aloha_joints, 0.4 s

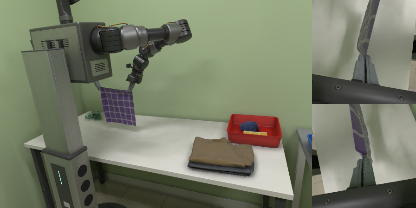R joints 95 37 -118 134 -37 -14 -94, 364 -102 316, 0 51 -86, 100 0 0, 2. L joints 97 44 -118 136 -44 -11 83, 364 162 315, 0 -43 -90, -100 0 0, 2. Torso joints 929. Base. Camera -743 -928 636, 83 48 -30, 48 -87 -8
[1.696, 0.767, -2.063, 2.377, -0.767, -0.192, 1.456, 0.02, 1.658, 0.638, -2.058, 2.347, -0.654, -0.248, -1.635, 0.02, 0.929, 0.000, 0.000, 0.000]

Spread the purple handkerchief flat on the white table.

[1.596, 0.795, -2.096, 2.453, -0.725, -0.337, 1.416, 0.00, 1.526, 0.703, -2.089, 2.415, -0.560, -0.383, -1.762, 0.00, 0.932, 0.000, 0.000, 0.000]
